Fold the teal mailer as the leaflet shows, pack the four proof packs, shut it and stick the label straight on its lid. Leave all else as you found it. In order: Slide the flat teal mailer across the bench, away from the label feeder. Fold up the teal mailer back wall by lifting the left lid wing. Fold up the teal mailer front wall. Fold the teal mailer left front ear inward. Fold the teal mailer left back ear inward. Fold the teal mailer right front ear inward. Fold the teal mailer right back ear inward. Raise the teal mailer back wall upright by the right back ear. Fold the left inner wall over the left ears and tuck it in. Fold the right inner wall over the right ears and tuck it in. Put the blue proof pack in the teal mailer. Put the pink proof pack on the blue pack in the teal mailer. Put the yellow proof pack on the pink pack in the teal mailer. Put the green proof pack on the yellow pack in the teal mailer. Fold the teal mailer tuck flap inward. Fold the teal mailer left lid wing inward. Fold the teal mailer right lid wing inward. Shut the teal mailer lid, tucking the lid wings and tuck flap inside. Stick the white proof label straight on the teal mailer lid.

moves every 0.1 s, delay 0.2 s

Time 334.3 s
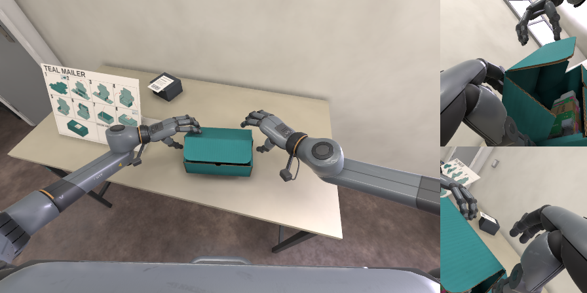C555 R529619344465583542455445571075t517501624i528592625m506593624r483593621e626566258 L474639355563574523430567475086t517505623i528402625m506402625r483402621e396598263 E501555

R500497503495518496500
R497497503494518496500
R495497503493517496500
R493498503492516496500
R490499502491515496500e480512530
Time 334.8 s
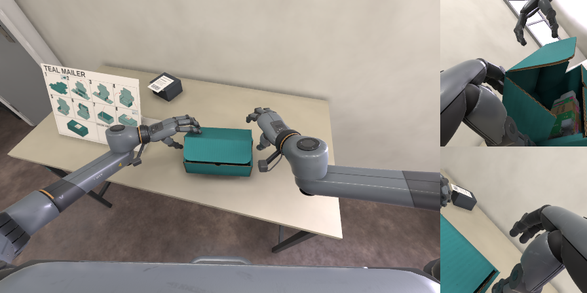C555 R531617346485589542479455587075t517501624i528592625m506593624r483593621e623565268 L474639355563574523430567475086t517505623i528403625m506402625r483402621e396598263 E501555

R487499501489514496500 Li500504501
R481501499486510497500
R475503497483507498500
R472505495482503499500
R471506494482501500500 Li500503501
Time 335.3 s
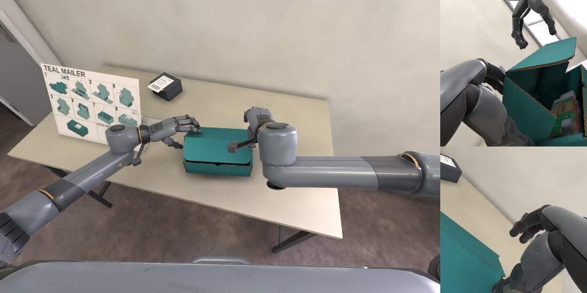C555 R526617346499597526501474597075t517501624i528592625m506593624r483593621e612571283 L474639355563574523430567475086t517505623i528403625m506402625r483402621e396598263 E501555

R475506495484500500500e476502520
R481504496488500500500e482500515
R489502498494500500500e490500508
hold
hold
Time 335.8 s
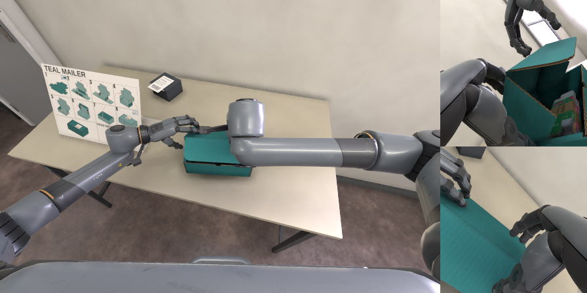C555 R512621342500600496504504600075t517501624i528592625m506593624r483593621e599574295 L474639355563574523430567475086t517505623i528403625m506402625r483402621e396598263 E501555

R501500500
Li500503500
R500504500
R499508501500501500500
R499511501
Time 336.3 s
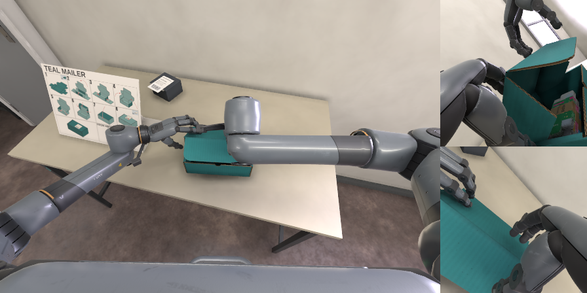C555 R511621342500600495504505600075t517501624i528592625m506593624r483593621e598574296 L474639355563574523431567475086t517505623i528403625m506402625r483402621e396598263 E501555

R499511500501501500500
R499511500
R499511500501502500500 L500500501
R499508500 L500499511498497504500
L501499524496493509500i500502500
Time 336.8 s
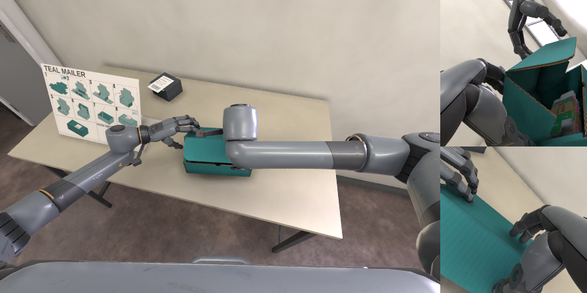C555 R511626343500600495506505600075t517501624i528592625m506593624r483593621e597577295 L474639355563574523430567475086t517505623i528403625m506402625r483402621e396598263 E501555

L502506533496491510500i500499500
L502517535496491508500i500497500
L503523536496491507500
L503524535497492507500
L502521523499495505500
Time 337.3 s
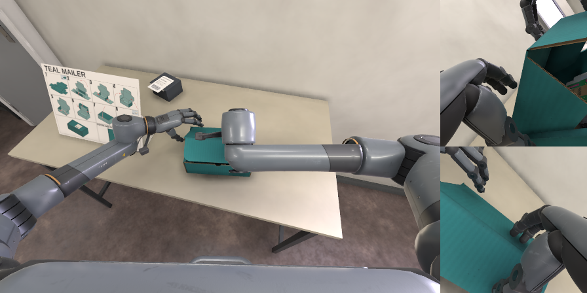C555 R511628343500600496507504600075t517501624i528592625m506593624r483593621e597578295 L474643367551583524426556463086t517505623i528403625m506402625r483402621e399595272 E501555

L501517508500497502500
L500510500
hold
L499500500500500500500
hold
